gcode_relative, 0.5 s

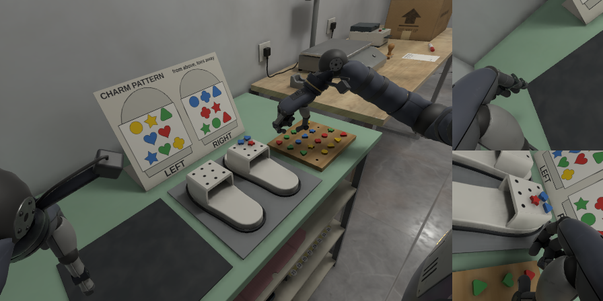R 528 -245 79, 2 3 -100, 58 82 3, 16, tips 17 25 107, 17 69 107, 6 44 74, -10 40 66, -22 39 59. L 482 356 174, 0 0 -100, -100 -2 0, 96, tips 15 12 123, 21 -103 125, 4 -106 126, -13 -107 121, -28 -104 102. Camera 158 303 491, 64 -50 -58, -67 -74 -10

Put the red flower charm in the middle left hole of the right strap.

T1 G91 G1 X-34.9 Y-79.2 Z-33.0 A-0.2 B-0.1 C-12.0 S16.5
